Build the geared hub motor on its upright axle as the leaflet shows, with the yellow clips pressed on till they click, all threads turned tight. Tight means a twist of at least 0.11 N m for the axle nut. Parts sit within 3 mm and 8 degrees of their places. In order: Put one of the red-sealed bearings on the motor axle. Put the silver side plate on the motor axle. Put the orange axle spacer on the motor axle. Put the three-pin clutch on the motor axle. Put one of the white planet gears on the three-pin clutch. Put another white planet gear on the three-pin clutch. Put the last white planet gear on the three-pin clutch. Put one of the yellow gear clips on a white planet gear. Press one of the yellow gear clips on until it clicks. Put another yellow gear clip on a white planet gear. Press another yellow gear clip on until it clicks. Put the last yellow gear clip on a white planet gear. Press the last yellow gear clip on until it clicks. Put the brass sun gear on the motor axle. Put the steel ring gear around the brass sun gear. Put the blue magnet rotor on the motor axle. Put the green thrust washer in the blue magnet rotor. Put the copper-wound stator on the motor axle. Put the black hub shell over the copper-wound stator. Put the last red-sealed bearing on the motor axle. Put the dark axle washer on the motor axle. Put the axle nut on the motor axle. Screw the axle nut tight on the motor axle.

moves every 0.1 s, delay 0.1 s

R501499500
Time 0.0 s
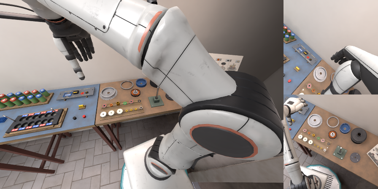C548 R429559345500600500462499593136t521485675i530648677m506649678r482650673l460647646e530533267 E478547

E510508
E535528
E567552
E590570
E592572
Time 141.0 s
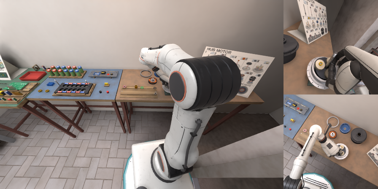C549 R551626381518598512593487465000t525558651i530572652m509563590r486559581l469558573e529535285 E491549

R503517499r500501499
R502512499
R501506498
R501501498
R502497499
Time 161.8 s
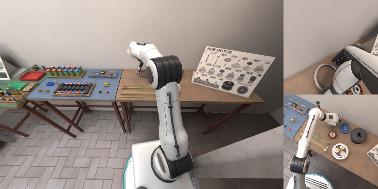C549 R507634441491598518588500547089t521491677i521642678m509562605r486557594l470555584e518550314 E491549

R503505500
R505509500501499501500
R505512500
R502510499
R501510499
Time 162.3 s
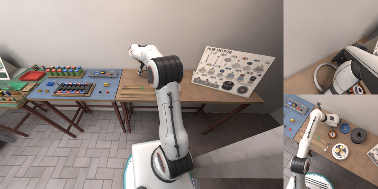C549 R508638442489598519588500548089t521491677i521642678m509562605r486557594l470555584e518550314 E491549

R500507500
R501504499
hold
Rt500505501i500495501m500500498r500501498l500501499
Rt500511502i500490502m500499495r500500496l501501496
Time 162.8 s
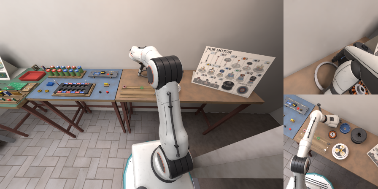C549 R508640442489598519588500548090t521491677i521642678m509562605r486557594l470555584e518550314 E491549

Rt500517503i500484503r500500496
R501503499t501526503i501475504m500500495r500500496l501501496
R501505499t500528502i501473503m500500495r500500496l501501497
Rm500500496r500501496l501501497
Rm500500496r500501496l500501497
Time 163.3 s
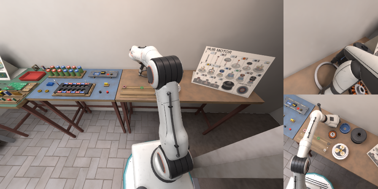C549 R508640442489598519588500548075t522500679i522631681m509561597r486557587l470557578e518550315 E491549

Ri501477501m500500496r500501496l500501497
Rm500500496r500501496l500501497
Rm500501497r500501496l500501497
R500506498499500500500
Rt501526501m500502498r499502498
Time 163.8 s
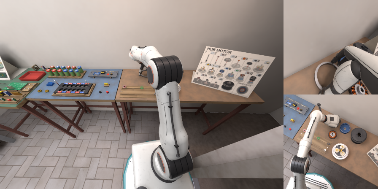C549 R508640442490598519588500548075t522500679i522631680m509562591r486559581l469559573e518550315 E491549

hold
R501505498
R501501498
R502494496i500475501r500501499
R506483490
R510471484
R514461477500501500500
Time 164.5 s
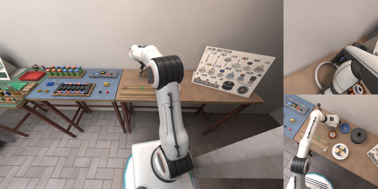C549 R509637440490598518588500548075t522501679i521631680m509564589r486560580l469559573e519549312 E491549

R517458472500502500500
R520458470500502500500
R521460469
R522462469499501500500
R525462467499502500500
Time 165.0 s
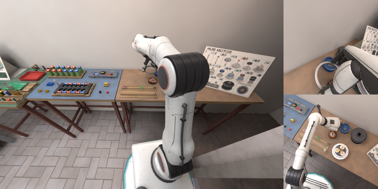C549 R518617426490597520589500546075t522501679i521631680m509564589r486561579l469559573e525539295 E491549

R527465466499502500500
R528467465499502499500t499525501i502476502
R530470465499502499500
R531474464499502500500
R534480463499502500500
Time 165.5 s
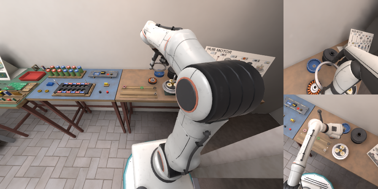C549 R533599408491597520590500543075t521501679i522632680m509564589r486561579l469559573e531533275 E491549

R534486464499502500500
R531495468
R527504472499501499500
R524515476499502499500
R521522480t502524501
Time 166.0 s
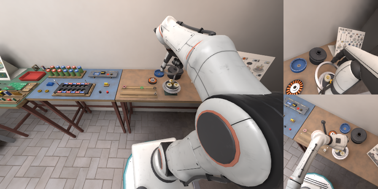C549 R550594391490597520591501541075t520502679i522632680m509564589r486561579l469559573e534533257 E491549

R516530485500502499500
R511535489
R505532494
R502526497
R501513499500501500500
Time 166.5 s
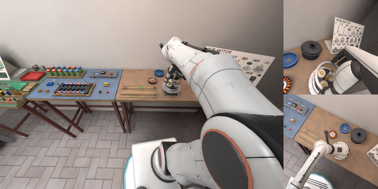C549 R557611384491598520592500539075t521502679i522632680m509564589r486561579l469559573e533533251 E491549

hold
hold
hold
hold
R499505502496500499500
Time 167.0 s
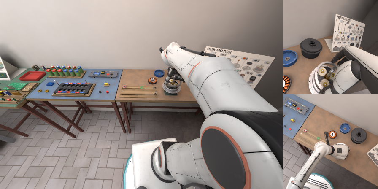C549 R558614384492597521593500538075t521502679i522632680m509564589r486561579l469559573e533533252 E491549

R498511503493500498500t502524501i500475501
R498512503
R500508500
R501508499500500500500
R501508499
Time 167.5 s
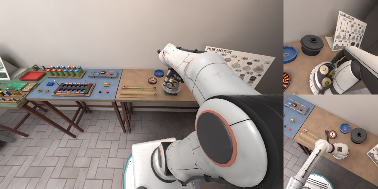C549 R557619384493599514593501538075t522501678i521631680m509564589r486561579l469559573e534533257 E491549

R500505500
hold
R500499499
hold
R500500499t501519501i501482501
Rt500506501i500494501
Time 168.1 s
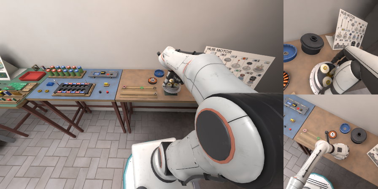C549 R557622384494599514593501538075t522501678i521631680m509564589r486561579l469559573e534533258 E491549

Rt500499500i500501500
Rt500499500
Rt500499500i500501500
Rt500499500i500501500
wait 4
R501498500
R501490500
R500484500
R500487500t500498500i500502500m500499503r500499502l500499502
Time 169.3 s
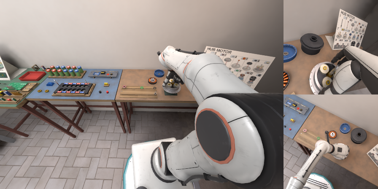C549 R557620384493599514593501538080t522498678i521634680m509564589r486561579l469559573e534533258 E491549

Rt499495499i500506499m500499508r500499505l500497504
Rt499494499i500507499m500498510r500498505l500497508
Rt500495499i501505499m500499510r500498509l501499505
R500498499t500500499i501501499m500500508r500498510l501499507
R501489497t500507499i500494499
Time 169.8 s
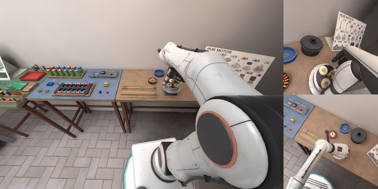C549 R557617384493599514593501538089t521491677i521641679m509561600r486558587l469556580e534533257 E491549

R501479497t500501500i500498500r500500503
R498476506t500511502i500488502m500500498r500501498l501501499
R494478520t500504500i500496500m500500501r499500500l501500501
R488487536501500500500t500501499i500499499r500500501
R484495546t500497499i500503499l500500501
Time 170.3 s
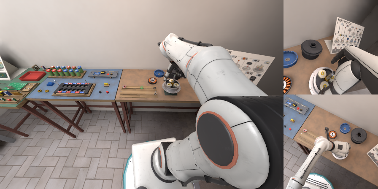C549 R556608388493599514593501538073t522501678i521630679m509562604r486557593l470556584e534532259 E491549

R483503550501500501500t500502500i500496500m500500499
R483506551t500516501i501483501m500500496r500500496l500501497
R484511549502499500500t499500500i500499500m499500500r499500500l501500500
R484514548503499500500t500496499i500507499r500500501
R485518547503500501500t500493499m500500502
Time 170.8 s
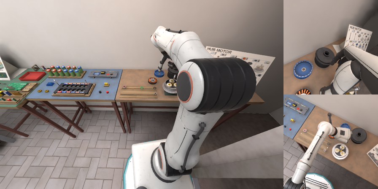C549 R547609414493599515593501538063t522508678i522623679m509562603r486557592l470556583e532535284 E491549

R486522545503500501500
R489528541
R493532535503500500500
R497532523
R500527510
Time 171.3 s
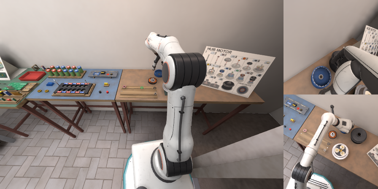C549 R540623437493598517593500538075t521501677i522632678m509562605r486557594l470555584e529544307 E491549

R501516503
R501505500
hold
hold
hold
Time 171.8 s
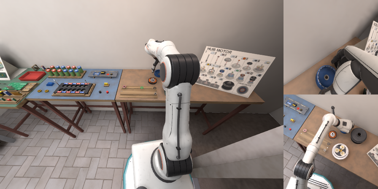C549 R540630440493598519593500538075t521500677i522632678m509562605r486557594l470555584e528546310 E491549

R503504499501500501500
R505510499
R504512499
R502511499
R501510499
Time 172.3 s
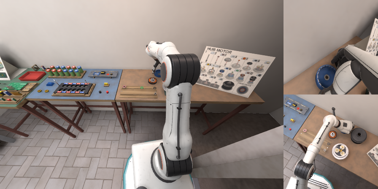C549 R541634440492598519592500538075t521500677i522632678m509562605r486557594l470555584e529546311 E491549

R501510499
R500506499
hold
hold
hold
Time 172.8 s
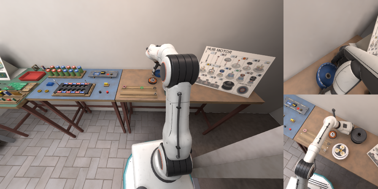C549 R541638440492598520593500538075t521500677i522632678m509562605r486557594l470555584e529547312 E491549

hold
hold
hold
R501498499
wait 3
Rt500505500i500493500
Rt500510500i500488500
Rt500511500i500487500
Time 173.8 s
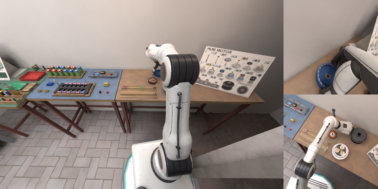C549 R541638440492598520593500538073t522502677i522630678m509562605r486557594l470555584e529547312 E491549

Rt500511500i500494500
Rt500504500i500494500
Rt500517500i501480500m500500496r500500496l500501497
Rt501531498i502466497l501500496
R500499499t502536497i503463496m500500495r500500496l501501496
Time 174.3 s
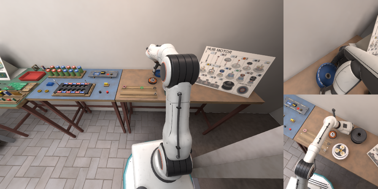C549 R541638440492598520593500538062t521508677i521621678m509562603r486557592l470556583e529547312 E491549

Rt502538496i503463495m500500495r500500496l501501496
Rr500500496
Rm500500496r500501496l500501497
Rm500500496r499501496l500501497
hold
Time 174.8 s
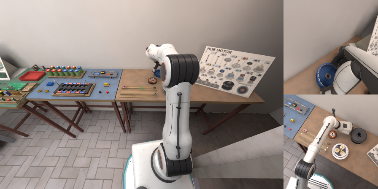C549 R541638440492598520593500538061t521508677i521620678m509562596r486558585l470558577e529547312 E491549

R500492499m500500496r500501496l500501497
R501480499
R502467493501498500500m500501497r500501497l500501498
R506459481501495500500m500502498r499502498
R509458470500493500500
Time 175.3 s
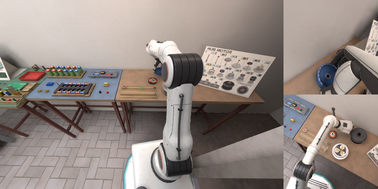C549 R542629438492598520592500540062t521508677i521620678m509563590r486559580l469559573e529545308 E491549

R511459464500492500500
R511463462499491500500
R512464459499491500500
R512465458499491501500
R512466456499491501500
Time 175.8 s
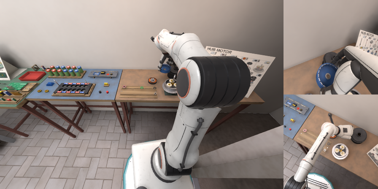C549 R548609418489598518584500554062t521508677i521620678m509564590r486560580l469559573e533535284 E491549

R512468457499491500500
R513470455499490500500
R514473454499491500500
R514476453499492500500
R512484459499493500500
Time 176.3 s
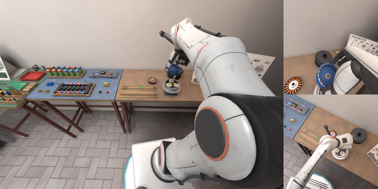C549 R555594394486598516574499568062t521509677i521620678m509564590r486560580l469559573e533533257 E491549

R508497471499495500500
R505505484499497500500
R502504494
hold
hold
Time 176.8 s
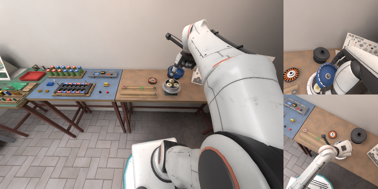C549 R558593383485598515569499572062t521508677i521620678m509564590r486560580l469559573e530534244 E491549

hold
hold
R500499500
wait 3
R501504501
R501509502499500500500
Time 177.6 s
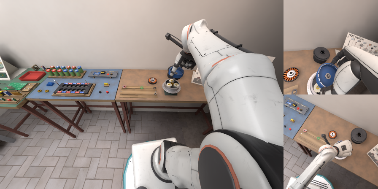C549 R558593384485598515569500572062t521509677i521620678m509564590r486560580l469559573e530534245 E491549

R500510502
R500508500
R500515499500500499500t504538496m500500499r500501499l500500499
R501524499
R500530500
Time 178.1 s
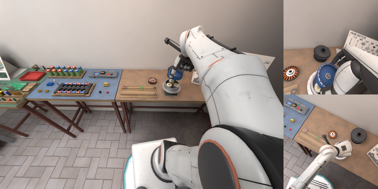C549 R558600384485598514569500572062t521509677i521620678m509564589r486560580l469559572e530534246 E491549

R500531500
R500524499
R500514499
R500505499
hold
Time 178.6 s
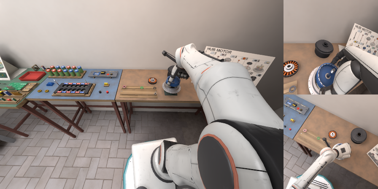C549 R558614384485598514569500572062t522508677i521620678m509564589r486561579l468559572e531534248 E491549

hold
hold
Rt501538496
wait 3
R500500500t501521499i502479498
Rt500502500i500498500
Rt500499500i500501500
Rt500499500i500501500
Rt500499500i500501500
Rt500498500i500502500
Rt500495500i500507500m500499505r500499502l500499502
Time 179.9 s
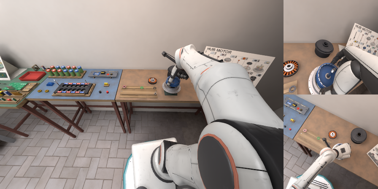C549 R558614384486598514569500572067t522505677i521623678m509564589r486561579l468559572e531534248 E491549

Rt500496500m500499508r500497509l501497508
Rt500499500i500504500m500499508r500499507l501498505
Rt500502500m500500509r500499504l501498508
R501497500m500499508r500500503l501499506
R501492500m500499506l501499505
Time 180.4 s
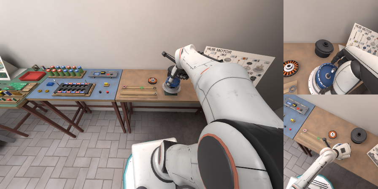C549 R558614384486598514569500572072t522503677i521630678m509562601r486558587l469556581e531534248 E491549

R500487499r500500503
R500485499r500500503l501500501
R500488500r500500503
hold
R500499500r500499502
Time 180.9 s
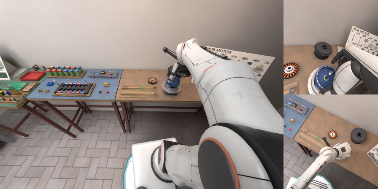C549 R558609384486598514569500572071t522504677i521630678m509561605r486558592l470555584e531534247 E491549

Rm500500501
hold
R498496500500499500500t499505500i500495500
R494488500500497500500t499510500i500490500
R483486501500494500500t500511500i500488500
R468492501500490500500t500511500i500488499
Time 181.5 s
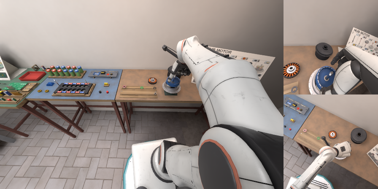C549 R556605384485598513567500574060t521511677i521622678m509561606r486557593l470556584e531534246 E491549

R456501502500486501500t500509497i500488490
R452508502500484501500t500509491i501488483
R452514502500483501500t501510484i502489482
R452517502501483501500t500506488i502490489
R454519503501482502500t501504491i502490496
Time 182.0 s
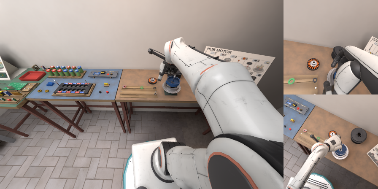C549 R532609385483598509544500590031t522528664i523600659m509561606r486557593l470556584e533534245 E491549

R456522503500482502500t502507492
R457526504500482502500t502512494i500495500
R459529504500483502500i500498500
R462533504501483502500t500499501
R467536505501484502500t500499499i501494498m500500498r500500499l500500499
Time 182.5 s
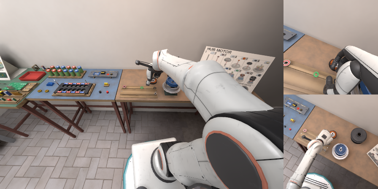C549 R508622387481598502513501599015t524540655i524592657m509561606r486557593l470556584e535533252 E491549

R475537505501487502500t500499500i500499500m500501500r500500501l500500501
R486533505501490502500t500502499i500499500l500500501
R495523503501493501500t501504500i500502500r500500501
R500511502i500501500
R501503500
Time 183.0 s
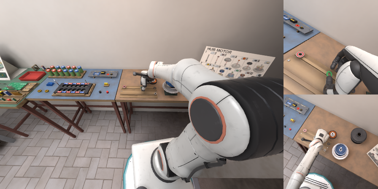C549 R499638389480598498492500600014t524541654i525590656m509562605r486557594l470555585e533532265 E491549

Rt500501500
hold
hold
R501506501500500501500
R502512503
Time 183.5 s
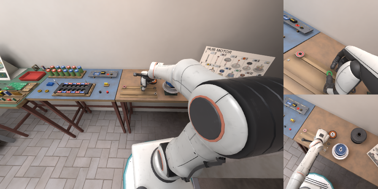C549 R499639389480598499492500600013t525542655i525591657m509562605r486557594l470555585e533532265 E491549

R502510503
hold
hold
hold
Rt500502500i500497500
Rt500504500i501495500
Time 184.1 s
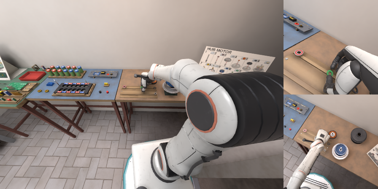C549 R499642390479598499492500600013t525542655i525591657m509562605r486557594l470555585e533532268 E491549

Rt500504500
Rt500503500i501495500
Rt500503500i500495500
Rt500499500i500499500
Rt500501498i500498498m500500499r500500498l501500498
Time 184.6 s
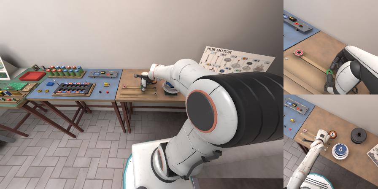C549 R499642390479598499492500600006t525546655i526585657m509562605r486557594l470555585e533532268 E491549

R500500499t500504497i500496497m500499495r500500496l501500496
Rt500505498i500495497r500500496
Ri501495498m500500495r500500496l501501496
Rt500506498i501494498m500500495r500500496l501501496
Rr500500496
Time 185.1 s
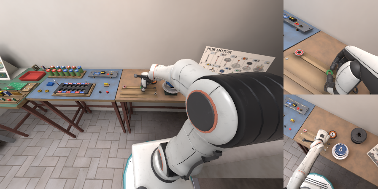C549 R499642390479598499492500600006t524546654i525585656m509562600r486557589l470556581e533532268 E491549

Rm500500496r500501496l500501497
R501497500m500500496r499501496l500501497
R504487499
R510476499t501506498m500500496r499501496l500501497
R521467497
